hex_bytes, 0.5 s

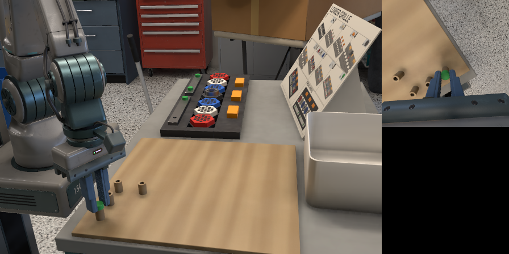R -182 400 597, 0 100 0, -67 0 -74, 16. Camera 1276, -2 41 91, 100 5 0

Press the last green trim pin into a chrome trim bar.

6CF57B5F6800800800FFF
